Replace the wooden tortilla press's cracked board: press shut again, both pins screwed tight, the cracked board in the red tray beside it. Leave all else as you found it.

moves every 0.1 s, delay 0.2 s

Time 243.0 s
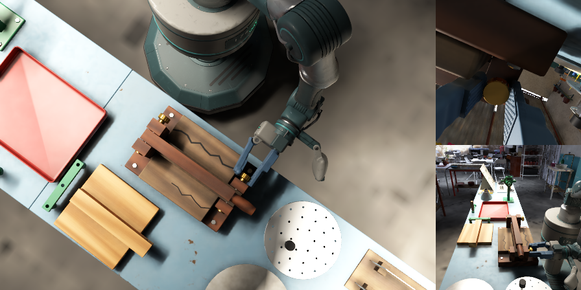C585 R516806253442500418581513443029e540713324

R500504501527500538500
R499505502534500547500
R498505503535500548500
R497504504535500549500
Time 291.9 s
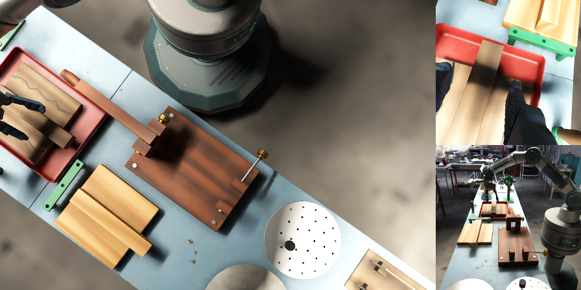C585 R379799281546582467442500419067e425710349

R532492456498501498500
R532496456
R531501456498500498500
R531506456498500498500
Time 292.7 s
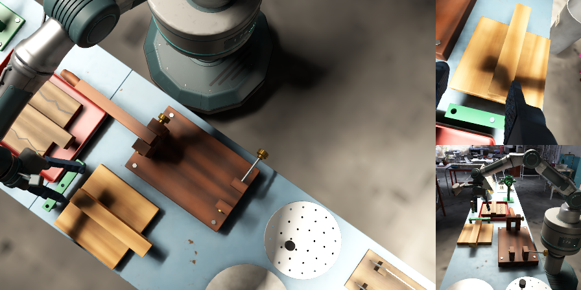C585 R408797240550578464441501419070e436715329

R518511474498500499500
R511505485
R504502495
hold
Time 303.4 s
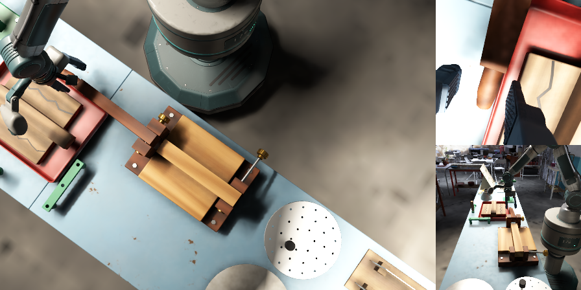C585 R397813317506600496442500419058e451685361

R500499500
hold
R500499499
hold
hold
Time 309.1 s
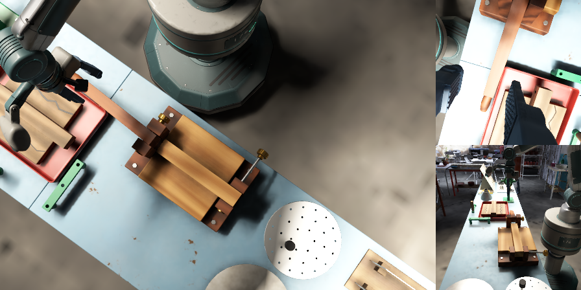C585 R416778304515598490443500418056e469676369

R485544510501500503500
R489541508
R494535505
R499530501
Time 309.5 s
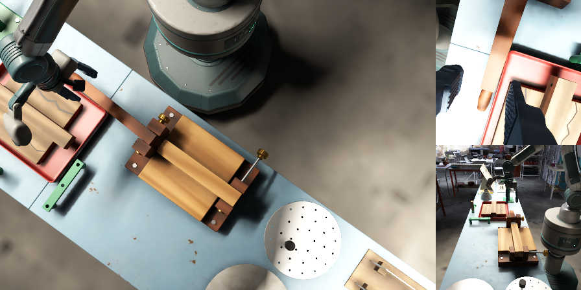C585 R410795308513599491443500418056e462679365

R502525499
R503520499
R503511500
hold
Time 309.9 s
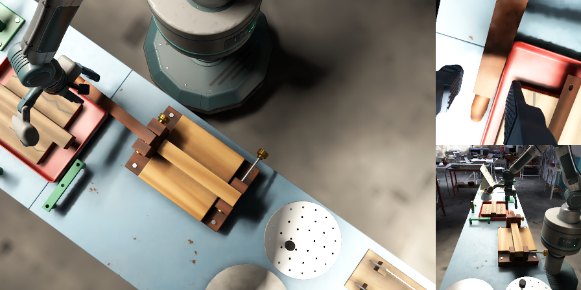C585 R408810308512599492443500418056e455683360

hold
hold
hold
hold
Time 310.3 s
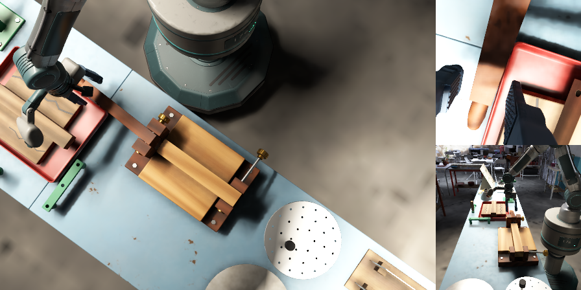C585 R409812308512599492443500418056e455684359

R500499501
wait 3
R503501503500500500494
R505504506500500500489
R506506507
R506505506
R503503503
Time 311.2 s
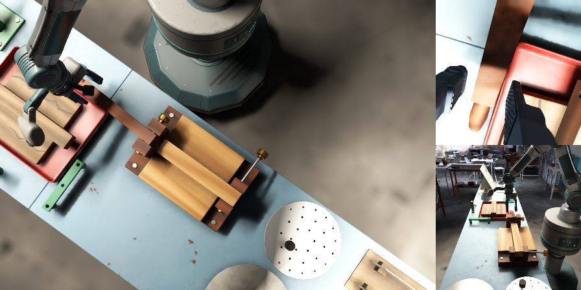C585 R410814310512599492443500418045e455684360

hold
R501499501501500500500
R501498501501500500479
hold
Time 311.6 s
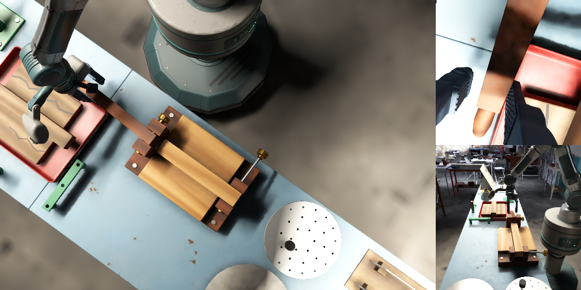C585 R411815311512599492443500418045e455684360

hold
hold
hold
hold
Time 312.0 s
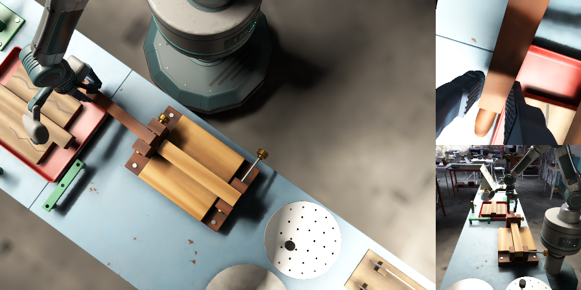C585 R411815311512599493442501418030e455684360

R500498501499499501493
R499489503
R497478505500499500500
R496465505
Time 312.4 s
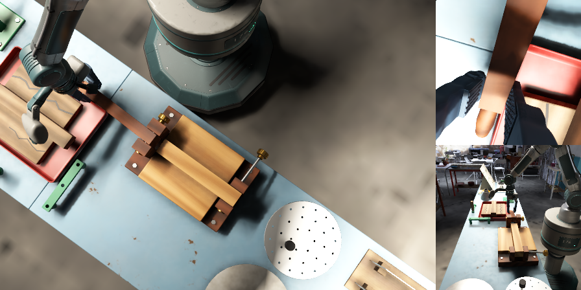C585 R411815311511599492441500419030e455683360

R497455504
R500449502
R504449500498497498500
R507449496498497497500
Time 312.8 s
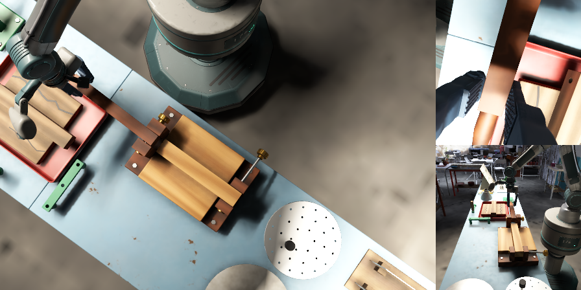C585 R409797312510599492440500420030e463678367

R511450493
R515451490499497497500
R518453488498498496500
R522456485498498496500
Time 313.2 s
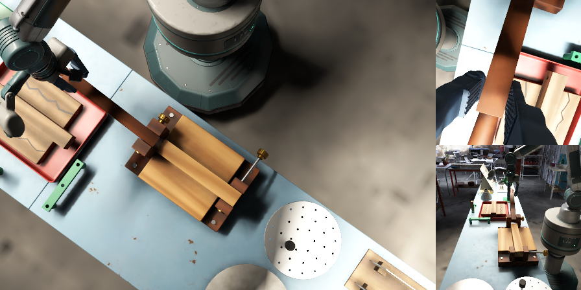C585 R413776309512599491441499419030e472675373

R525458482498499496500
R528461480498499496500
R530464478498499495500
R533469476498499495504
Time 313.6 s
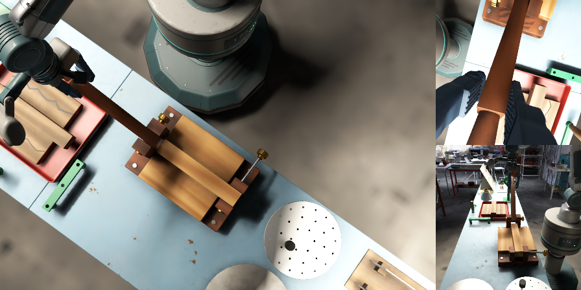C585 R423758301515598488442499419030e478673376

R535473475498499495500
R538477473497500495500
R539482472497500496500
R540487471497500496500
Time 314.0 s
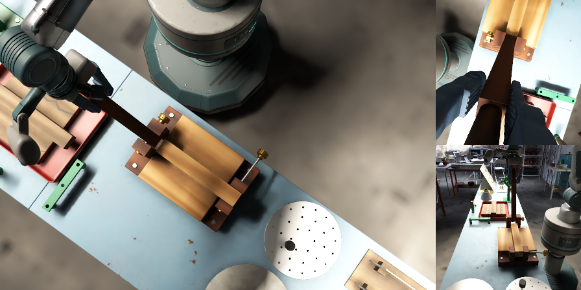C585 R437746290520597486442500418030e481673375

R541492471497500496500
R541497470497500496500
R541502470496500496500
R540508470496500495500
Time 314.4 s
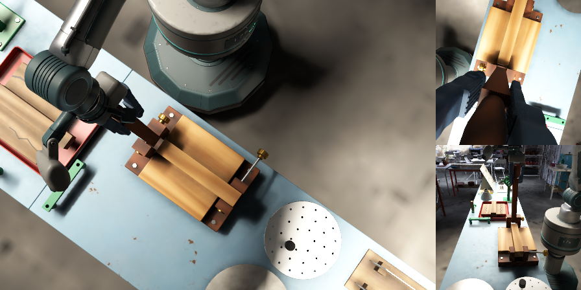C585 R455743277523596484442500418030e483673372

R539513472496500496500
R538518473496500497500
R537523474496500497500
R534528476497500497500
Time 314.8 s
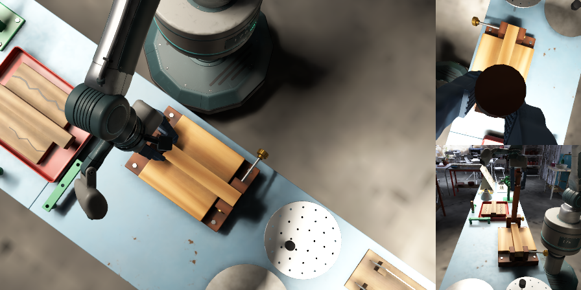C585 R472747265528594481442501418030e484674367

R531532477497500497500
R528536480497500497500
R525539482497500498500
R522542485497500498500
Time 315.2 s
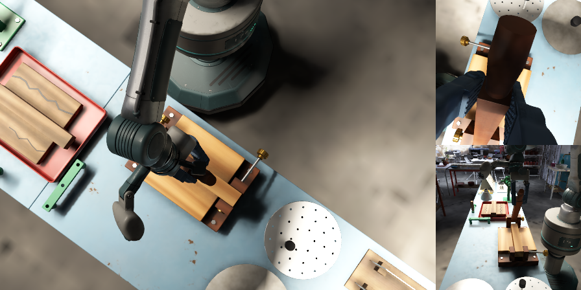C585 R487760254531593479442501418030e486677358

R518544487
R514546490498500499500
R511546493498500499500
R506542496
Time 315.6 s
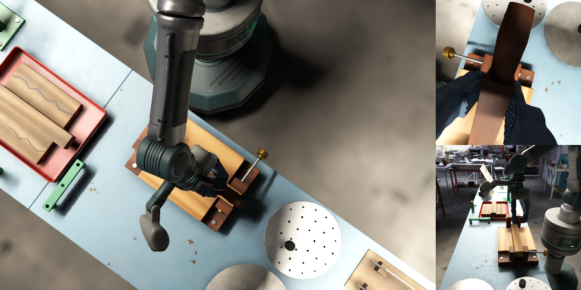C585 R496778248533592477442501419030e487680349

R503535499499500499500
R500525501
R499518502
R498512502
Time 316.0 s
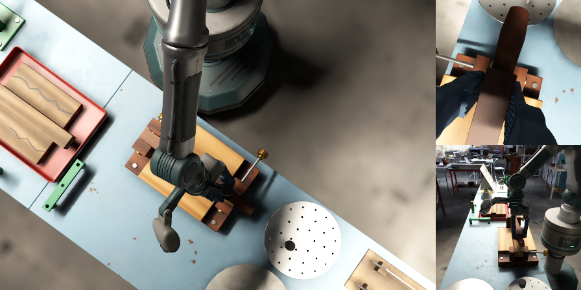C585 R499794246534591477442501418030e487684342

R497510502
hold
R497501503
R497499503
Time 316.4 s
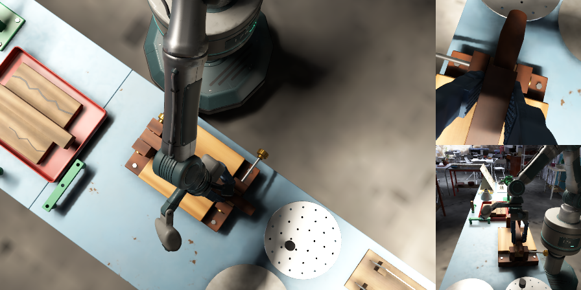C585 R499798246534591476442501418030e486685340

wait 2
R498501502
R499503501499500500521
R499503501
hold
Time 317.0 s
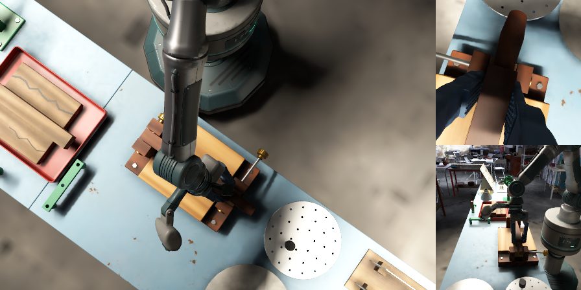C585 R499799246534591477442500418030e486685339

hold
hold
hold
R499498501
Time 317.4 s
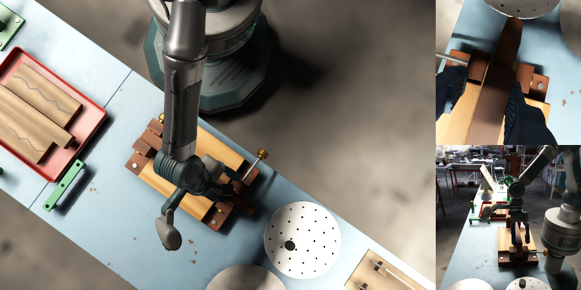C585 R499800246534591476442500419051e486686339

R496495499
R494490497499499500500
R495480498498495503500
R498471502497489507500
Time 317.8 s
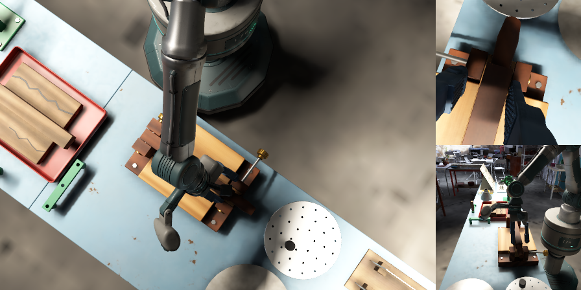C585 R498798245534591476442500418051e486685339

R505467508497481513500
R510471514499475517500
R516483519503472519500
R519497523507471519500
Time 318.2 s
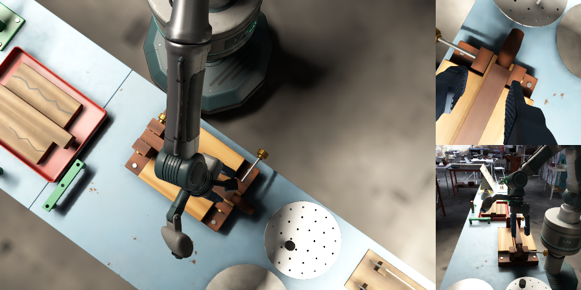C585 R499786247524595480467489406051e489682346

R520505525509471519500
R519506525509472520500
R519505525509472521500
R519504524509473521500
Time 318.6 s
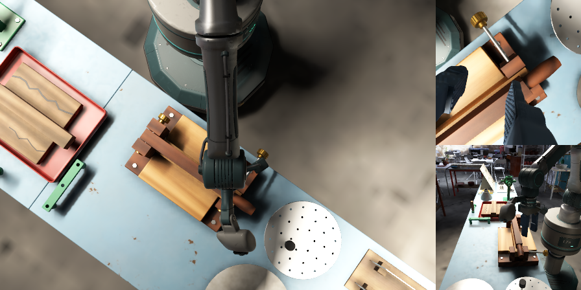C585 R507787257500600496512496401051e498682346

R518504523509473521500
R517504523509473521500
R517504522509474522500
R517503521508475523500
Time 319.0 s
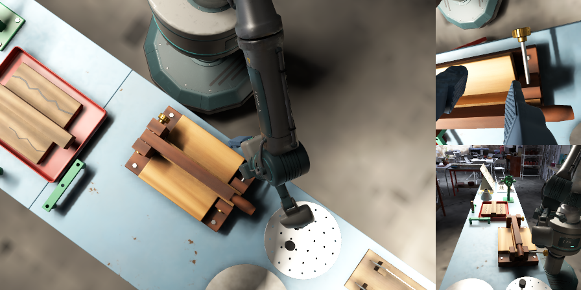C585 R515789266469595503549519415051e508683345

R517502519508475523500
R516502519507474523500
R515503517507475524500
R514504516507476525500
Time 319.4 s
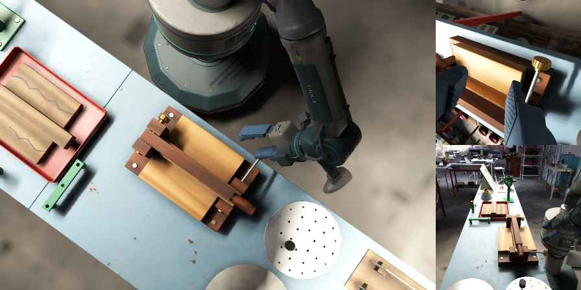C585 R522790274438579495566548442051e521686346

R512507513507477526500
R509508511507477526500
R507510509507478527500
R506512508507478527500
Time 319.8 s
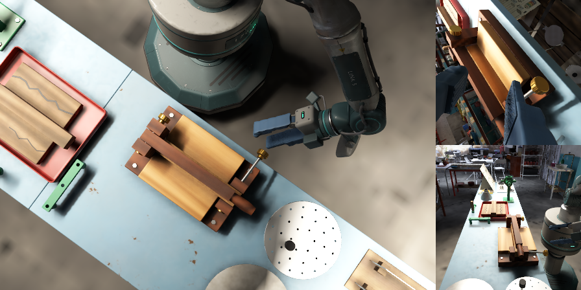C585 R527793280418552475557577471051e535692346

R505515506507479527500
R503516505507480528500
R502518503507480528500
R501521502508480528500
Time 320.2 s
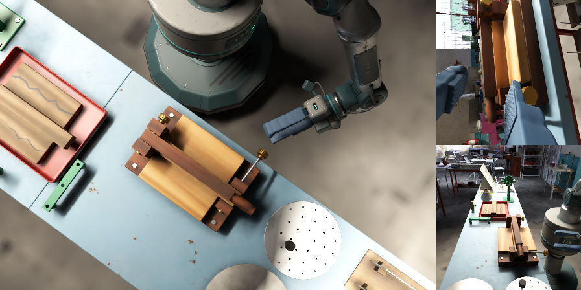C585 R530800282415520452526596495051e549703343

R500522501508479528500
R499523500508480527500
R496521495507482522500
R491517488506486517500
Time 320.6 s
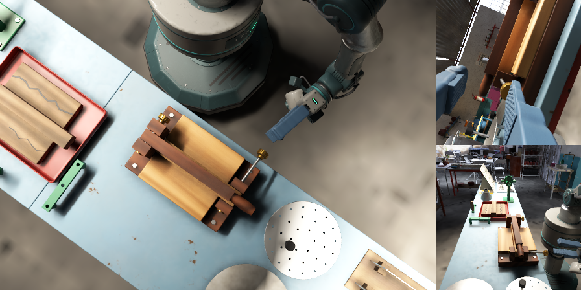C585 R530809282430494428483598508051e562719339

R486510482504492510500
R484504480502497504500
R485499481
R487499484
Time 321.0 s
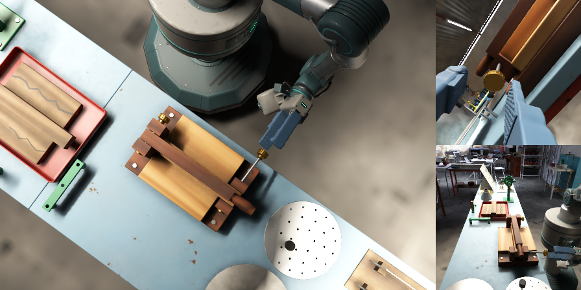C585 R526815275443487419465593510051e561727330

R492499490
hold
hold
hold
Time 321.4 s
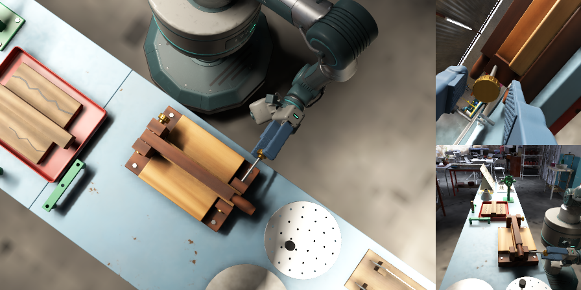C585 R522815270443488419466593510051e557727326

hold
hold
hold
R499499501
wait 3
R501494499499500500489
R503489498498501500469
R502491498
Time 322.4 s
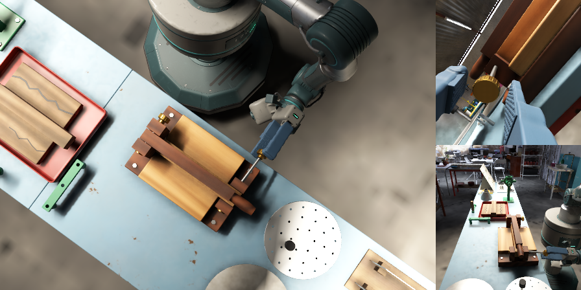C585 R522815271443488419466593510051e556727326

hold
hold
R500498501500500500500
R499495502504499497500
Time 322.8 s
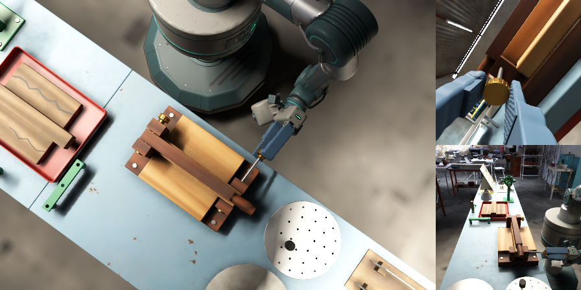C585 R523812270442487420466594509029e556725327

R499491503508498495500
R499491503508498495500
R500494501505499496500
R498496498
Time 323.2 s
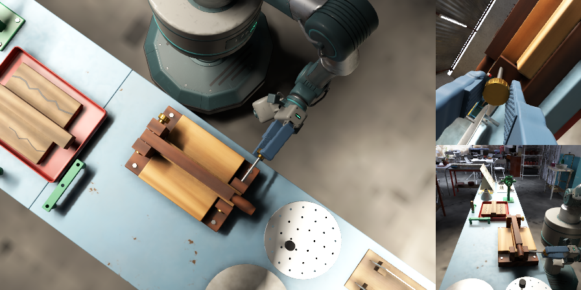C585 R523810270442494419469594515029e554719329

R495498495
R494499494
R495498495
hold
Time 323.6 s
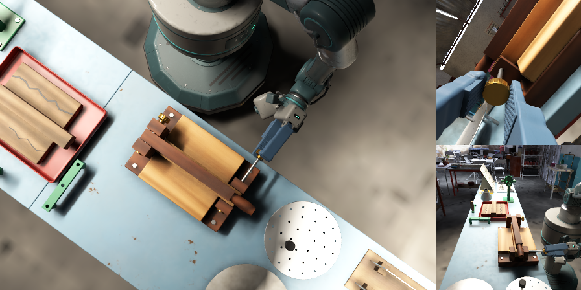C585 R522809269443500418473594519029e550715330

R499498500
hold
hold
R496498495
R491498488
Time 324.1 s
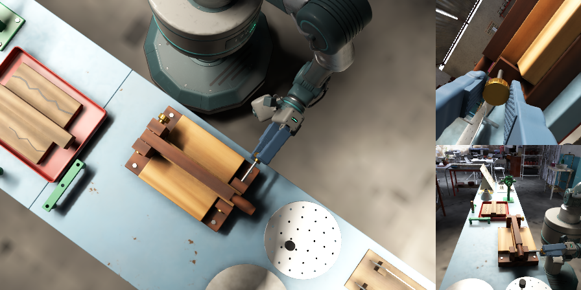C585 R521809268443500418473594519029e550714330

R488498485
R489498486
R489498487499500501500
R490498487
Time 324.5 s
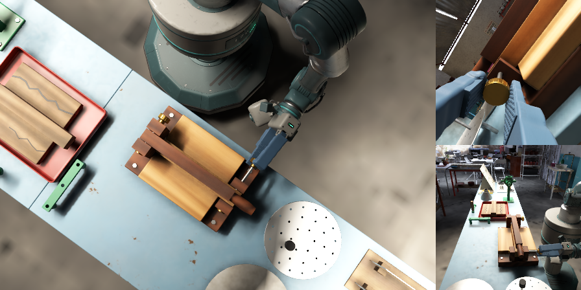C585 R518809263443500418473594519029e545715326

R492498489
R494498492
R496498494499499500500
R496498495
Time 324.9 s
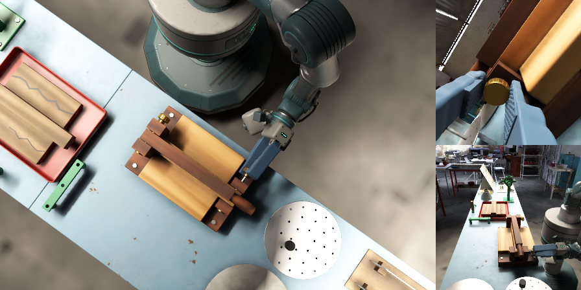C585 R514809258443500418472594519029e542715323

hold
hold
R502498497485500480500
R504498495471500460500
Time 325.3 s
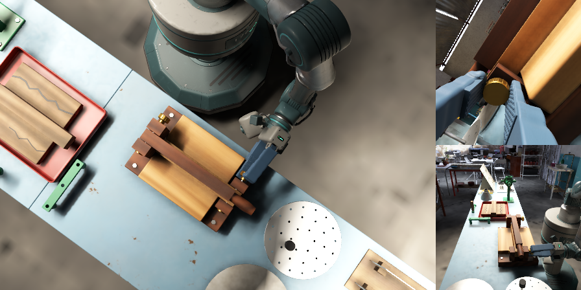C585 R512809256443500418472594519029e540715322

R505496494465499452500
R505495494465498451500
R504493495465498451500
R504492495465498452500
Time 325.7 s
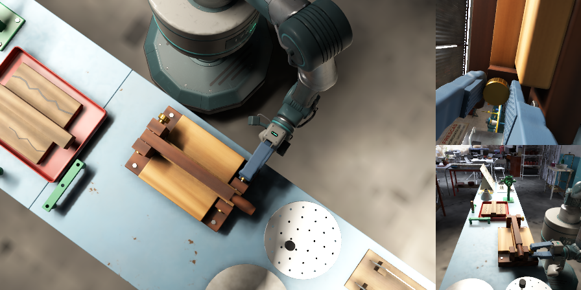C585 R514809254442499418528594480029e541715322

R502491496465498452500
R502492497470498458515
R502498498493498491500
R503505499519498528500
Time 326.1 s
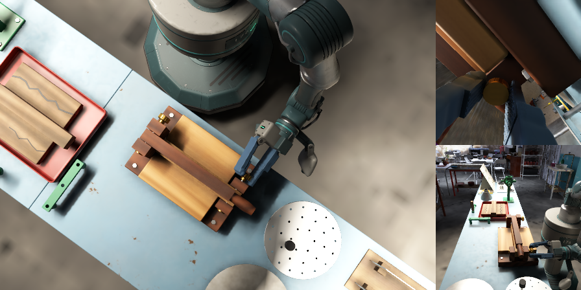C585 R516807253442500419574543447029e541714323

R501508502533499546500
R497508505535500549500
R493505506535500549500
R492503506534500549500
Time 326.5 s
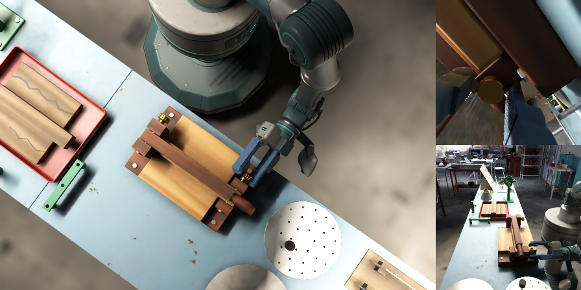C585 R517808253443500418563564456044e542715323

R492499507534501549500
R493496506532501545475
R496496504520501528500
R498498502507501510500
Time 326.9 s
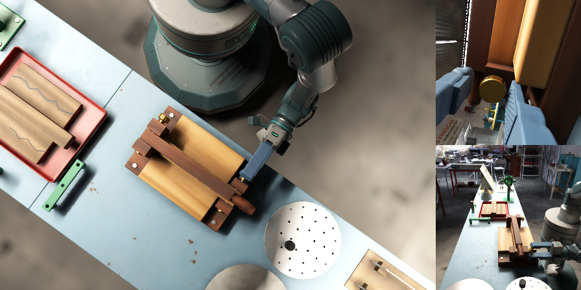C585 R513810255443499418488599507044e541716322

R500499501
R501499501497500496500
R503499499485500479500
R505498497472500461500
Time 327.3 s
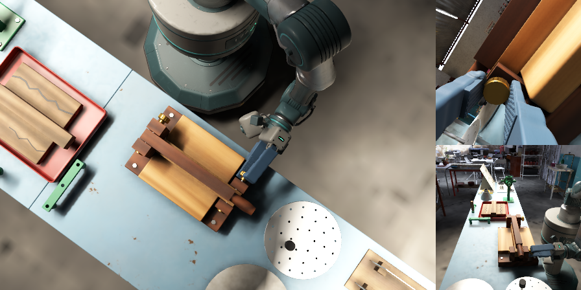C585 R513809256443500418472594519029e541715322

R506497497466499453500
R506495497465499452500
R505494498465499452500
R504493498465499452500
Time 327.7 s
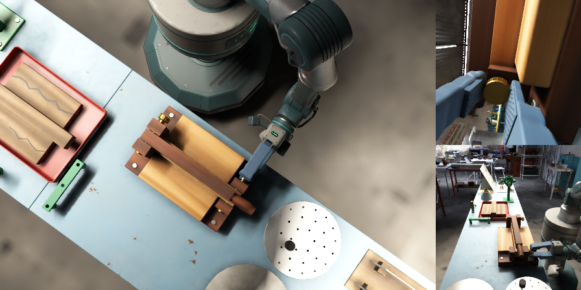C585 R515809254442500418528594480029e541715323

R503492499465499452500
R502493500470499459515
R503499499494499493500
R503506499519499529500
